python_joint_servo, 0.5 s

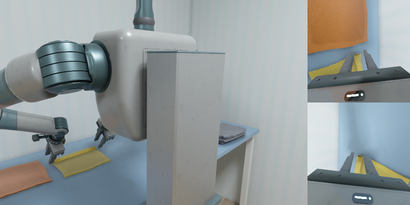R joints 77 33 -120 112 20 -68 18, 632 -161 50, 63 0 -78, -78 0 -63, 40. L joints 71 29 -112 110 21 -73 13, 633 117 52, 63 0 -78, 78 -1 63, 40. Torso joints 815. Base. Camera -443 455 563, 69 -69 -22, -71 -71 1
right.servo_j([1.344, 0.570, -2.099, 1.949, 0.352, -1.180, 0.320])
right.gripper.move(0.040)
left.servo_j([1.246, 0.513, -1.950, 1.918, 0.367, -1.267, 0.231])
left.gripper.move(0.040)
torso.move(0.815)
base.move(0.000, 0.000, 0.000)

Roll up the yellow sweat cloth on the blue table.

right.servo_j([1.501, 0.492, -2.109, 1.760, 1.036, -0.983, -0.047])
right.gripper.move(0.056)
left.servo_j([1.367, 0.454, -1.900, 1.723, 0.997, -1.141, -0.103])
left.gripper.move(0.056)
